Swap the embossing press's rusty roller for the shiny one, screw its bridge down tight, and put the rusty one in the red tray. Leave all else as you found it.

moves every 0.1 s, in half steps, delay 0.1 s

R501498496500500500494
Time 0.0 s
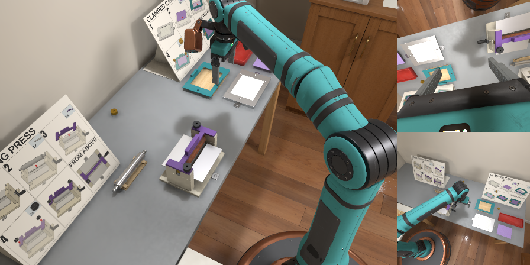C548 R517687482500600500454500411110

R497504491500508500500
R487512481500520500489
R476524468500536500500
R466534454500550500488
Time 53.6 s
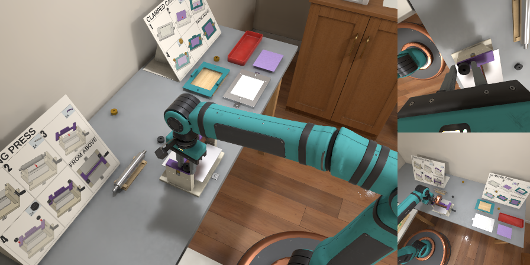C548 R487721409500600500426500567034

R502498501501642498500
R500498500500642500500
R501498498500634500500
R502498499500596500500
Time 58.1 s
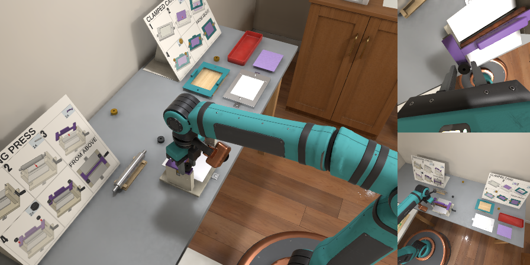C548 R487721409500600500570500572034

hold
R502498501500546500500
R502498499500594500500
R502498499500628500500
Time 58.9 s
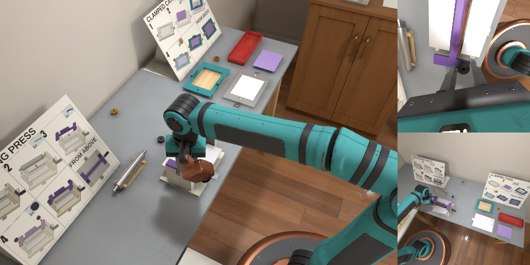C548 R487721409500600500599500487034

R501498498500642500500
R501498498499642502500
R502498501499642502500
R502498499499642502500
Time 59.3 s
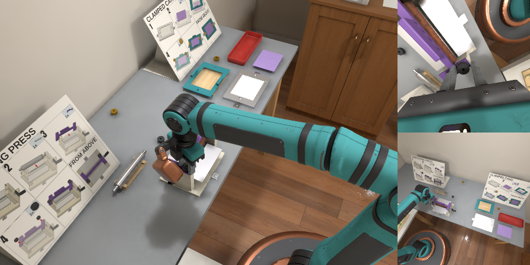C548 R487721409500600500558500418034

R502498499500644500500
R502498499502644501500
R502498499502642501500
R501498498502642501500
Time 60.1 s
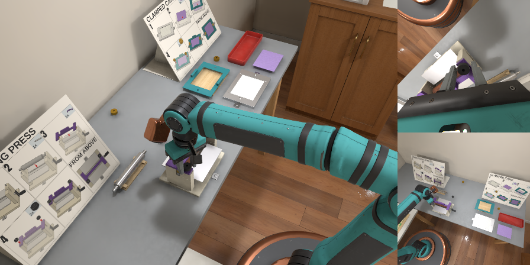C548 R487721409500600500413500451034

R502498499502642501500
R501498498500644500500
R501498498500644500500
R501498498500642500500
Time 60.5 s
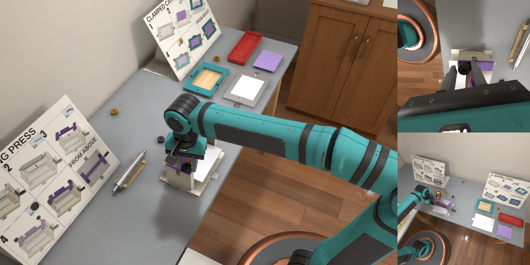C548 R487721409500600500405500531034

R502498499500642500500
R502498499500642500500
R502498501500642500500
R500498500500642500500
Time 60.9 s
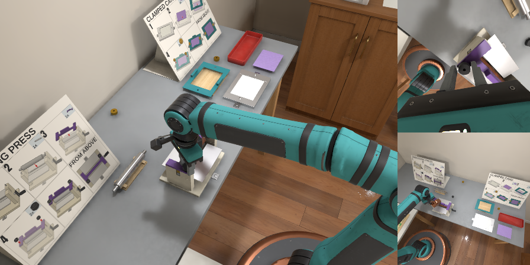C548 R487721409500600500459500591034

R500498500500636500500
R501498498500596500500
R502498499498552499500
hold
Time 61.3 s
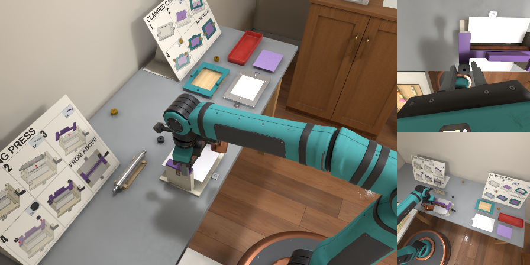C548 R487721409500600501524499597034

R502498499500504500466
hold
R502496499500500500500
hold
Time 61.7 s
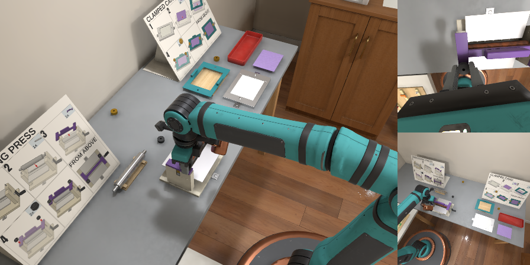C548 R487721409500600500532500595025

R501496498500492500500
R501496498500454500500
R501496498500410500500
R501496498500378500500
R501496498500364500500
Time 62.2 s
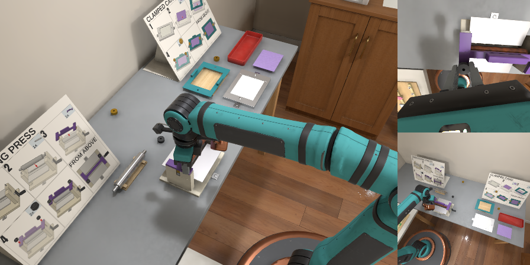C548 R487721409500600500511500599025

R501496496500360500500
R501496496500358500500
R501496496500358500500
R501496496500358500500
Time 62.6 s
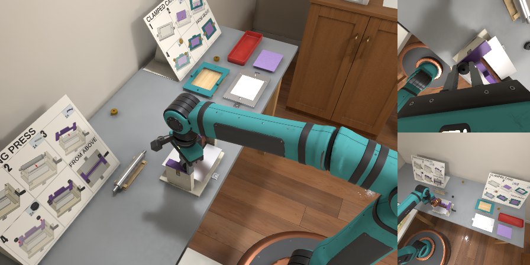C548 R487721409500600500437500578025

R501496496500360500500
R501496496500358500500
R501496496499358502500
R501496496499358502500
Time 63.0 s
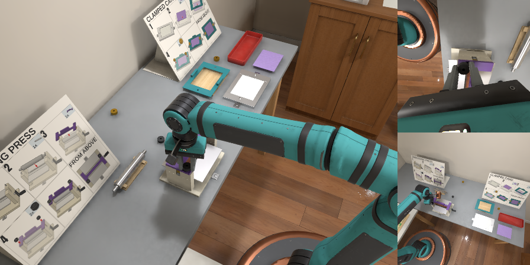C548 R487721409501600500400501507025

R501496496499358502500
R501496496499358502500
R501496496500358500500
R501496496498358499500
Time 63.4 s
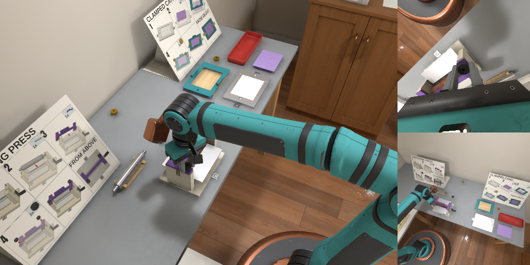C548 R487721409500600501427501432025

R503496497498358499500
R503496497498358499500
R503496497498360499500
R503496497498360499500
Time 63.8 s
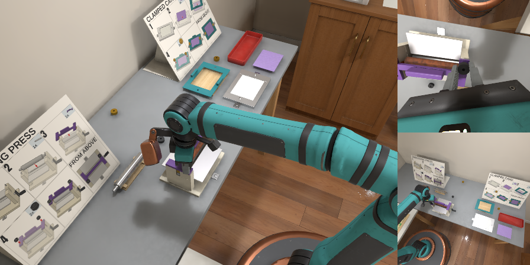C548 R487721409500600501499501400025

R503496497499358498500
R503496497499358498500
R503496497499358498500
R503496497501358498500
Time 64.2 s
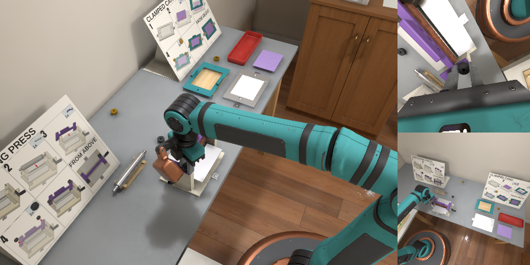C548 R487721409499600501572501431025

R502496499501358498500
R502496499501358498500
R502496499501358498500
R501496498501364498500
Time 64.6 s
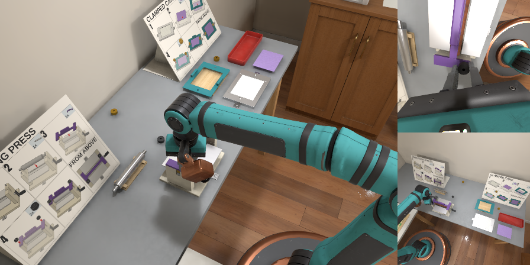C548 R487721409499600500600501506025

R501496498501392498500
R501496498501426498510
R501496498501460498509
hold
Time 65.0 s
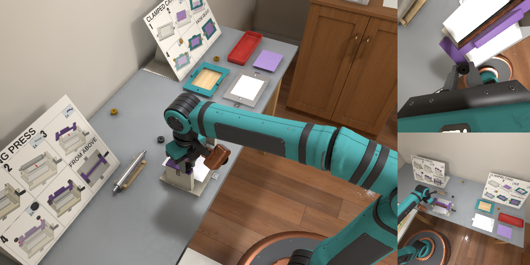C548 R487721409500600500577500563025

hold
hold
hold
R502498499502546501500
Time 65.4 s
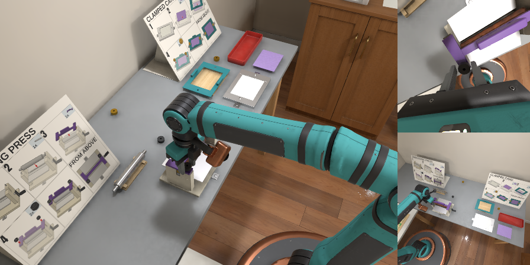C548 R487720409501600500569500572034

R502498499502592501500
R502498499501628502500
R502498499499638502500
R502498501499642502500
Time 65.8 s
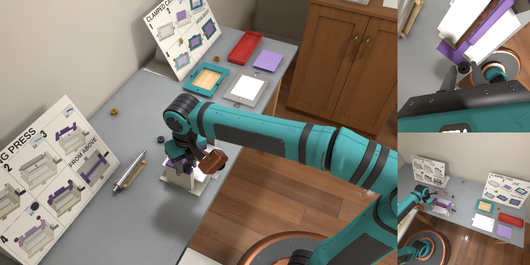C548 R487720409500600501588499548034

R502498501500642500500
R501498498500644500500
R501498498499644502500
R502498499499642502500
